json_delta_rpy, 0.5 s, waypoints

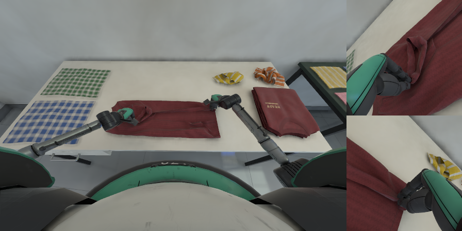R 508 -248 812, 1 -1 -100, 100 -1 1, 0, tips 15 38 125, 21 50 126, 5 50 125, -13 48 121, -28 50 109. L 402 238 821, 0 0 -100, -99 11 0, 0, tips 14 -41 125, 21 -52 126, 4 -52 126, -13 -48 122, -27 -50 110. Base. Head 0 57. Camera 79 0 1418, 52 0 -85, 0 -100 0

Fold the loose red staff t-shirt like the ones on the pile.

{"right": {"position": {"x": -27.3, "y": 0.3, "z": -0.3}, "grip": 0.39, "thumb": {"thumb_x": 0.6, "thumb_y": -17.6, "thumb_z": -1.1}, "index": {"index_x": -0.3, "index_y": 22.7, "index_z": -0.5}, "middle": {"middle_x": -0.8, "middle_y": 22.0, "middle_z": -0.3}, "ring": {"ring_x": 0.2, "ring_y": 25.1, "ring_z": 0.4}, "little": {"little_x": -0.2, "little_y": 25.1, "little_z": 0.1}}, "left": {"position": {"x": -27.2, "y": 1.4, "z": -1.2}, "grip": 0.39, "thumb": {"thumb_x": 1.5, "thumb_y": 20.8, "thumb_z": -1.3}, "index": {"index_x": -1.4, "index_y": -20.9, "index_z": -1.5}, "middle": {"middle_x": 0.0, "middle_y": -19.6, "middle_z": -0.4}, "ring": {"ring_x": 0.4, "ring_y": -23.6, "ring_z": -0.5}, "little": {"little_x": 0.1, "little_y": -24.7, "little_z": -0.9}}, "base": {"forward": 0.1, "left": 0.0, "turn_left": 0.0}}
